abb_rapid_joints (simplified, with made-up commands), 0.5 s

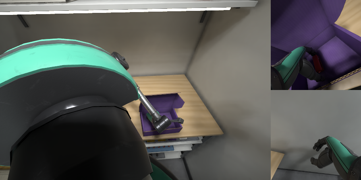R joints 116 13 -92 101 72 -115 119, 444 -5 475, 19 -10 -98, 74 -64 21, 31, tips 15 24 124, 24 70 126, 6 70 125, -10 40 66, -21 39 59. L joints 57 57 -110 117 24 -90 148, 306 280 23, 0 0 -100, -41 -91 0, 86, tips 15 3 125, 24 -97 125, 6 -98 125, -10 -40 62, -21 -39 56. Torso joints 406. Base. Head 60 45. Camera 45 70 647, 35 61 -71, 86 -50 -1
T_ROB_R: MoveAbsJ [116.3,12.9,-92.3,100.6,72.2,-114.7,118.9], v10, fine, tool0;
T_ROB_R: g_MoveTo 31.1;
T_ROB_R: Set_thumb [14.8,23.7,123.9];
T_ROB_R: Set_index [23.7,69.8,125.5];
T_ROB_R: Set_middle [6.3,69.9,125.3];
T_ROB_R: Set_ring [-9.7,40.4,65.8];
T_ROB_R: Set_little [-21.4,38.7,59.4];
T_ROB_L: MoveAbsJ [57.2,56.7,-110.1,116.6,24.5,-89.8,147.7], v10, fine, tool0;
T_ROB_L: g_MoveTo 85.5;
T_ROB_L: Set_thumb [14.9,3.3,124.6];
T_ROB_L: Set_index [23.8,-97.0,125.5];
T_ROB_L: Set_middle [6.2,-97.5,125.1];
T_ROB_L: Set_ring [-9.7,-40.2,61.5];
T_ROB_L: Set_little [-21.4,-38.9,55.9];
Set_torso [406.1];
Set_base [0.0,0.0,0.0];
Set_head [59.9,45.4];

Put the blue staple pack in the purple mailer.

T_ROB_R: g_MoveTo 30.9;
T_ROB_R: Set_thumb [14.9,23.5,123.9];
T_ROB_R: Set_index [23.7,68.9,125.1];
T_ROB_R: Set_middle [6.0,69.4,125.3];
T_ROB_R: Set_ring [-9.7,40.4,65.9];
T_ROB_R: Set_little [-21.2,38.8,59.4];
T_ROB_L: MoveAbsJ [59.6,61.0,-107.7,123.9,26.7,-94.4,145.8], v100, fine, tool0;
T_ROB_L: g_MoveTo 85.9;
T_ROB_L: Set_thumb [15.0,3.3,124.7];
T_ROB_L: Set_middle [6.1,-97.7,125.0];
T_ROB_L: Set_ring [-9.7,-40.2,64.8];
T_ROB_L: Set_little [-21.4,-38.9,57.9];
Set_base [0.1,0.0,0.0];
